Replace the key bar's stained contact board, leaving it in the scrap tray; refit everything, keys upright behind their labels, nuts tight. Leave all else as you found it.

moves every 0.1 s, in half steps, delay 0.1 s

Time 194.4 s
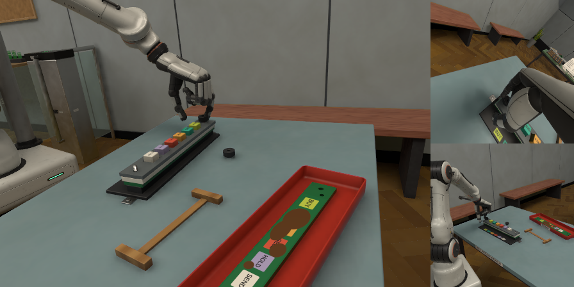C522 R481565478500600501600500500030t521531677i520604678m509561606r486557594l469556584e359454449

R514498501i500499500
R519498489500500500500i501495500
R518498475500490500500i502494500
R516498465500480500500
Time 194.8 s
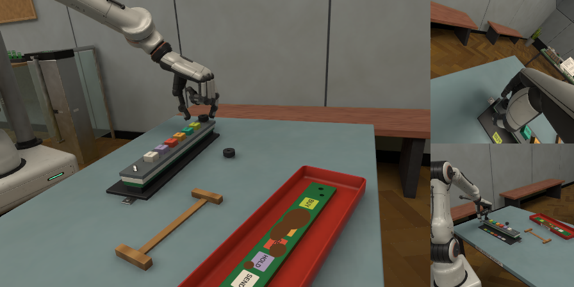C522 R485565477500600500600500499031t521531677i520605678m509561605r486557594l469556584e362455449

R514498465500474500500t500502500i501496500
R509498479500472500500t500503499i500496499m500501500
R503498492500470498500t500501500i500497500
R498498498502480498500t500505499i500494499m500500499r500500499
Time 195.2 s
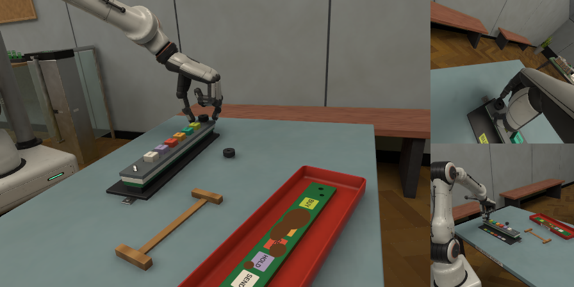C522 R488565472500600499598501519026t521533676i522600678m509562605r486557594l469556584e364455447

R496498500502492500500t501512498i502487497m500500496r500500496l501500497
Rt500501500i500498500m500500501r499500500l501500500
Rr500500501
Rt499499502i498507502
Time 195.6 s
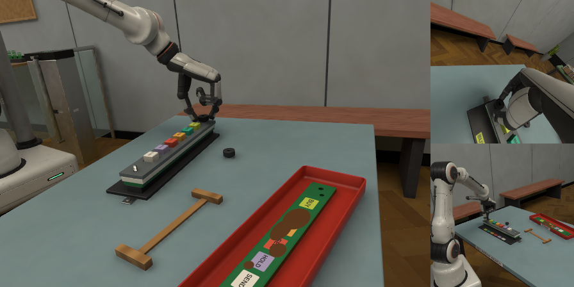C522 R488565472500600500597500525017t522539675i522594677m509562604r486557592l470556583e364455447

Rt500502501i499503500m500500501r500500501l500500501
Rt500504500
Rt500506500
hold
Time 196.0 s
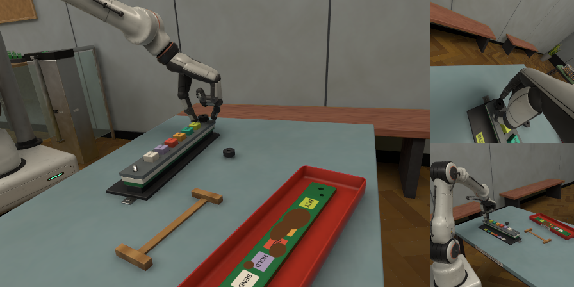C522 R488565472500600500597500525018t521540677i521598678m509562606r486557594l470556585e364455447

Ri500501500
Rt500502499i500497500m500500499
Rt501510497i501489498m500500496r500500497l500500497
Rt501519494i502481496m500499495r500500496l501500496
Rt502521494i503481495m500500495r500500496l501501496
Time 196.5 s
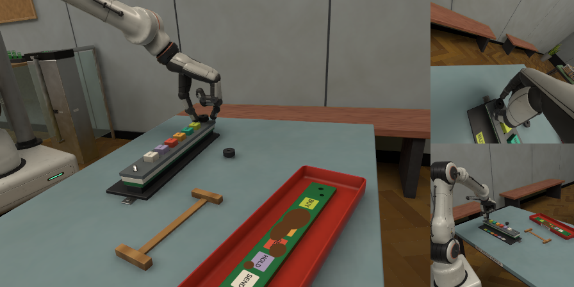C522 R487565472500600500597500525011t522544676i522592677m509561602r486557591l470556582e364455447

Rt502521493i502484495m500500495r500500496l501501496
R500496498500502498500t502521494m500500495r500500496l501501496
R500498498500512498500m500500496r500501496
R500496500500524500500m500500496r500501496l500501497
